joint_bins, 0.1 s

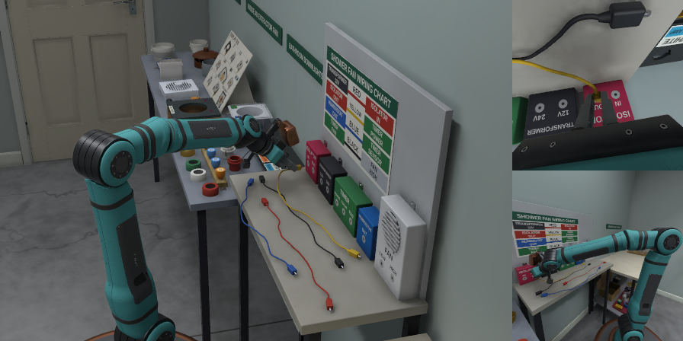R joints -44 -12 119 -40 36 56, 558 358 62, 72 17 -67, -23 97 0, 14. Camera 137 -1502 1019, 14 88 -46, 99 -16 0

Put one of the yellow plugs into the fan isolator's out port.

128 130 127 126 131 133 0
